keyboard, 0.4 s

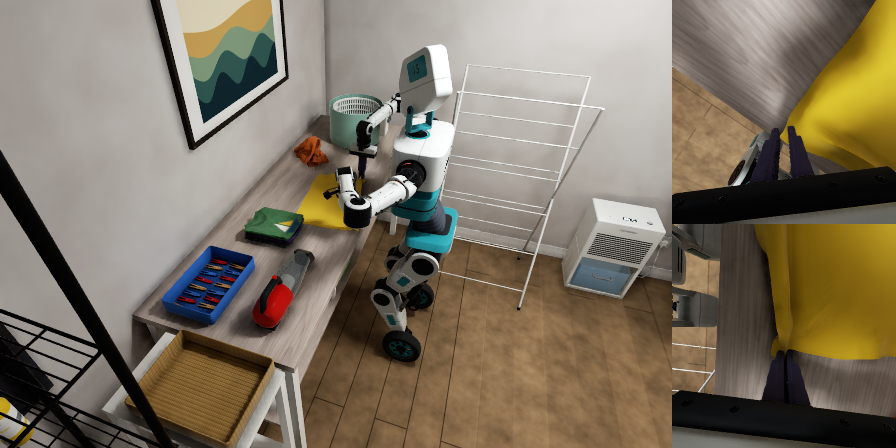R 127 1088 1762, -2 100 -5, -93 0 36, 2. L 65 1067 1339, 13 99 8, -48 -1 88, 14. Base. Camera 1111, 0 62 78, 100 0 0

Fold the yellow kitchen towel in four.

R> f6 s2 i2 q1 l1 x1
